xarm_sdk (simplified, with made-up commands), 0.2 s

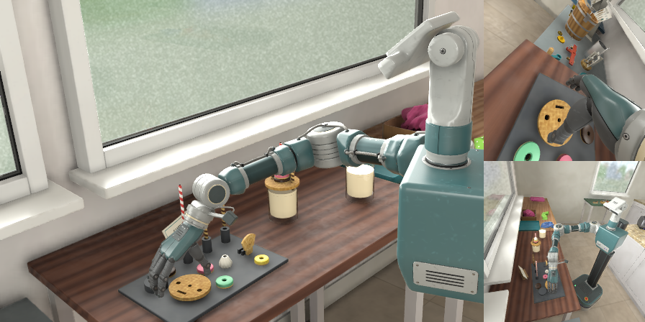R 611 10 54, 0 0 -100, 49 87 0, 96, tips 15 -17 120, 21 111 121, 4 111 123, -13 112 119, -28 109 99. Base. Camera -36 1010 816, 40 -84 -37, -91 -41 -6
arm.set_servo_cartesian([611.0, 9.9, 53.8, 179.9, 0.0, 150.6])
arm.set_gripper_position(850)
arm.move_thumb(15.4, -17.2, 119.7)
arm.move_index(21.0, 111.1, 120.8)
arm.move_middle(3.9, 111.2, 122.6)
arm.move_ring(-12.5, 112.5, 119.0)
arm.move_little(-28.0, 109.4, 98.6)
base.move(0.0, 0.0, 0.0)

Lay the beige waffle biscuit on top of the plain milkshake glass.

arm.set_servo_cartesian([611.0, -7.6, 44.3, 179.9, -0.1, 154.6])
arm.move_thumb(15.2, -17.2, 119.6)
arm.move_index(21.0, 110.6, 121.0)
arm.move_middle(3.9, 111.2, 122.2)
arm.move_ring(-12.6, 112.7, 118.4)
arm.move_little(-28.7, 110.1, 98.7)
